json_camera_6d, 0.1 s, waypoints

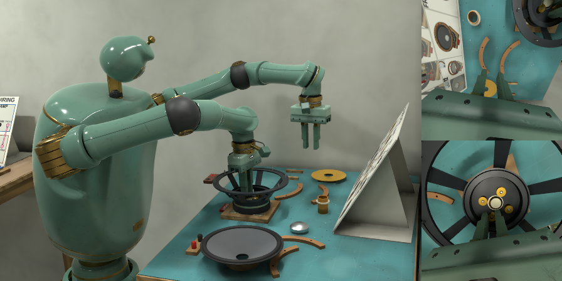R 107 147 1523, 9 96 26, -58 26 -77, 15. L 304 13 1563, 6 96 27, -84 -9 54, 22. Base. Camera 616, -7 -96 -27
{"right": {"position": [0.107, 0.147, 1.523], "rotation": [0.807, 0.083, -0.584, -0.584, 0.259, -0.769], "gripper": 0.015}, "left": {"position": [0.304, 0.013, 1.563], "rotation": [-0.543, 0.258, -0.799, -0.837, -0.093, 0.539], "gripper": 0.022}, "base": [0.000, 0.000, 0.000]}

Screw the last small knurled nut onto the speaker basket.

{"right": {"position": [0.107, 0.148, 1.523], "rotation": [0.406, 0.218, -0.888, -0.911, 0.169, -0.375], "gripper": 0.000}, "left": {"position": [0.304, 0.013, 1.563], "rotation": [-0.555, 0.259, -0.791, -0.829, -0.097, 0.550], "gripper": 0.022}, "base": [0.000, 0.000, 0.001]}
